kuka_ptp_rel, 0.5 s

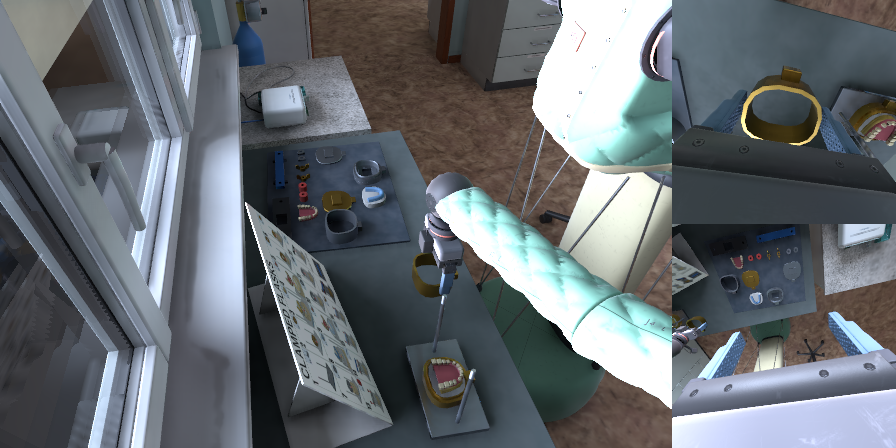R joints 100 61 -68 114 108 -115 59, 633 -333 610, 0 0 -100, 0 -100 0, 110. L joints 66 60 -93 134 64 -82 75, 502 221 111, 0 0 -100, 4 100 0, 92. Torso joints 764. Camera 792 831 882, -9 -72 -69, -99 17 -4

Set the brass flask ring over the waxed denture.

R: PTP_REL {A1 0.03, A2 -0.10, A3 -0.02, A4 -0.19, A5 -0.01, A6 -0.06, A7 -0.07}
L: PTP_REL {A1 -0.36, A2 15.94, A3 -1.05, A4 2.44, A5 0.88, A6 6.09, A7 -11.95}
L: GRIP(82.3)
SET_torso({t1 -1.1})
